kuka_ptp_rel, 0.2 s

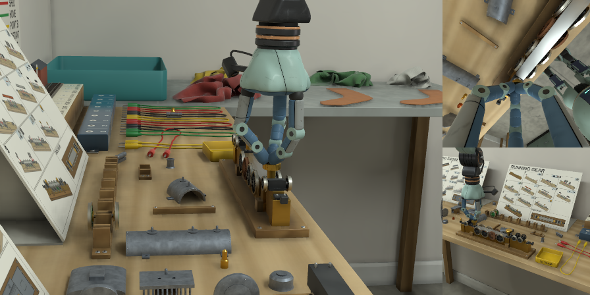R joints -27 17 117 -6 39 -168, 362 195 91, 0 1 -100, -94 -34 -1, 0, tips 0 -10 144, 5 2 143, -6 1 143. Torso joints 272. Base. Camera 340 1053 304, 10 -97 -23, -99 -11 3

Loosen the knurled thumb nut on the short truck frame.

SET_thumb({thumb_x 0.0, thumb_y -9.1, thumb_z 3.4})
SET_index({index_x 10.9, index_y 7.1, index_z 5.4})
SET_middle({middle_x -12.3, middle_y 6.4, middle_z 5.3})
